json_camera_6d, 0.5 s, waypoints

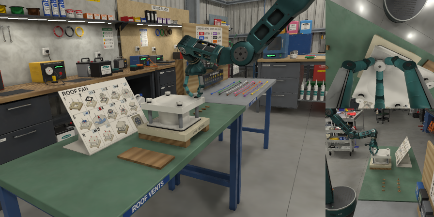R 162 -72 1174, 6 97 25, -61 24 -76, 28, tips 0 -22 152, 20 11 152, -19 11 152. Base. Camera 1233, -6 -96 -26
{"arm": {"position": [0.162, -0.072, 1.174], "rotation": [0.789, 0.107, -0.605, -0.611, 0.235, -0.755], "gripper": 0.028, "thumb": [0.000, -0.022, 0.152], "index": [0.020, 0.011, 0.152], "middle": [-0.019, 0.011, 0.152]}, "base": [0.000, 0.000, 0.000]}

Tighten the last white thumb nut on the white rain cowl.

{"arm": {"position": [0.163, -0.072, 1.174], "rotation": [0.907, -0.157, 0.392, 0.418, 0.206, -0.885], "gripper": 0.036, "thumb": [0.000, -0.027, 0.152], "index": [0.023, 0.013, 0.152], "middle": [-0.023, 0.013, 0.152]}, "base": [0.000, 0.000, 0.000]}
